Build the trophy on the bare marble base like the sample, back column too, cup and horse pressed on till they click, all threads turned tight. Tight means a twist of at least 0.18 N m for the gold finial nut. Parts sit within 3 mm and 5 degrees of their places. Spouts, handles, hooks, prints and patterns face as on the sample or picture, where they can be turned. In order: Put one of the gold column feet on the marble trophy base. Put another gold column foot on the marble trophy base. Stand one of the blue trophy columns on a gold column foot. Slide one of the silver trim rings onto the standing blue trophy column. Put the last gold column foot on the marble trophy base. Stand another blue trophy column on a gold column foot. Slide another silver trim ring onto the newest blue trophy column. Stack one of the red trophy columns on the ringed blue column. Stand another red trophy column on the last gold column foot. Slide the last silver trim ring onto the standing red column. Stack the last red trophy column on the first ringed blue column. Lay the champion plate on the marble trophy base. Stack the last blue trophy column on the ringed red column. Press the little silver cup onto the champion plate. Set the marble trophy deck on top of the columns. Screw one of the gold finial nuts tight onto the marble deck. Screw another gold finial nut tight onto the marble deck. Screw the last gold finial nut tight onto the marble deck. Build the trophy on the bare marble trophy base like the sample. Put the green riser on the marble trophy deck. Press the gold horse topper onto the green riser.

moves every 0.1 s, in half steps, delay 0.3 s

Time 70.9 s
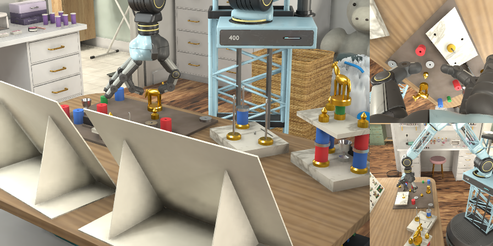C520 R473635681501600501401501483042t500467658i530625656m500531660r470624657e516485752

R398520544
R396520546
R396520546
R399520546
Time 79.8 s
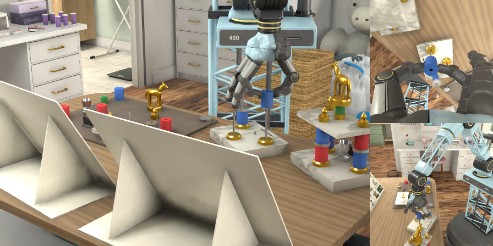C520 R556629645499600500401499483026t500474658i530595676m500522660r470595676e555487736

R500554500498500501500t500506497m500489495
R500534500t500502499m500496499
R500520500t500499500m500500501
Rm500501500
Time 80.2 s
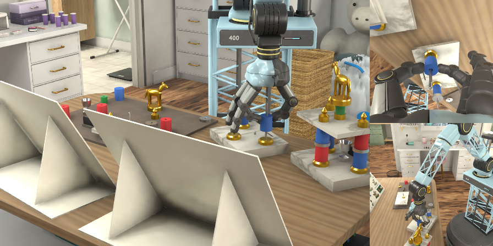C520 R556645645500600500401500483026t500474658i530595676m500522660r470595676e555495728

Rt500499500
Rt500499500m500501499
Rt500497500m500503499
Rt500493501i500510495m500507500r500510495
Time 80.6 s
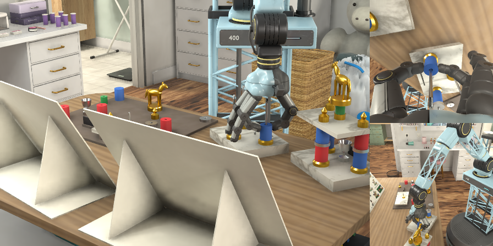C520 R556651645499600500401499483029t500472658i530595676m500524661r470595676e556497726

Rt500493500i500517491r500517491
Rt500497500i500517490m500504500r500517490
Ri500516489r500516489
R500496500t500501500i500514490r500513490
R500486500i500511492r500510492
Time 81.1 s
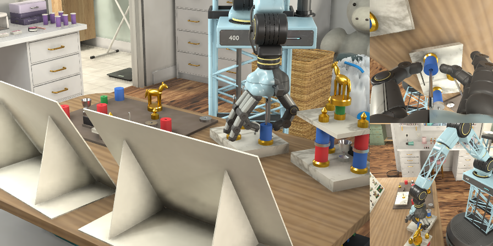C520 R556651645499600500401499483040t500467658i530603672m500530660r470604672e556497726

R500470500i500506495r500506495
R500444500e494472527
R500420500i500502498e493462538
R498404501r500501499
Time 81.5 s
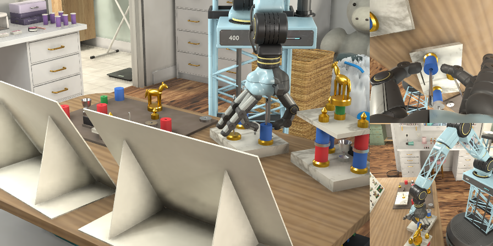C520 R556650645499600500401499483041t500466658i530622659m500531660r470621660e556497726

R500404503t500499500m500502500
R498418504t500496500m500504500
R495440507
R489466518
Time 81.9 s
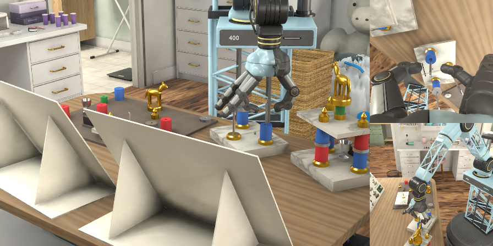C520 R556635645499600499401499483041t500467658i530622659m500531660r470624657e555489734

R481488530
R467498553
R454502572
R445502589502502499500
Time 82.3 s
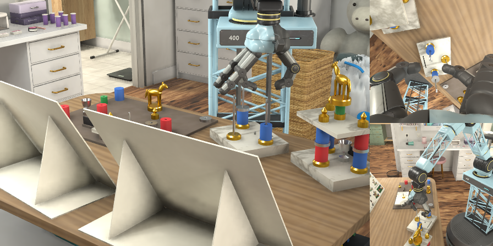C520 R555622647499600499401499483048t500463658i530623659m500535660r470624657e555483741

R442504594
R442504591
R448504586
R457506570
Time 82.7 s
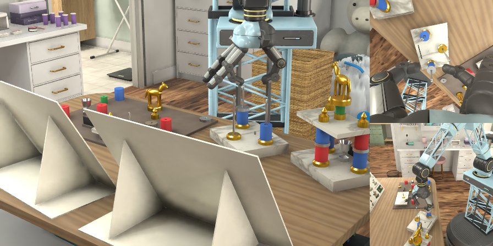C520 R546622660499600500401499483049t500463658i530623659m500535660r470624657e552477750

R465512554
R469526549
R466540552e474500504
R459554563
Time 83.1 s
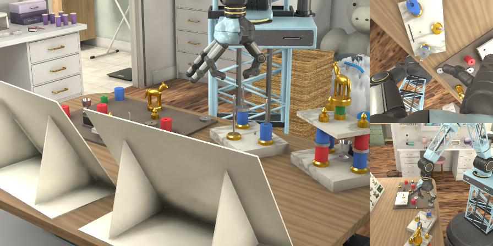C520 R535623678500600499401500484049t500463658i530623659m500535660r470624657e548471760

R454564572
R453568576
R454566572
R462562560
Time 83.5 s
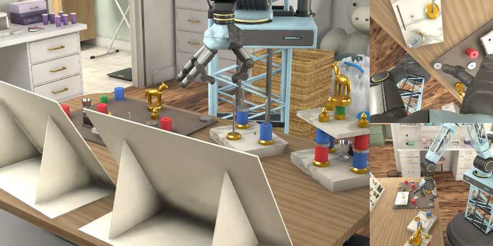C520 R528631689500600500401500484049t500463658i530623659m500535660r470624657e543471761

R472556546
R486544526
R494530511
R498514501
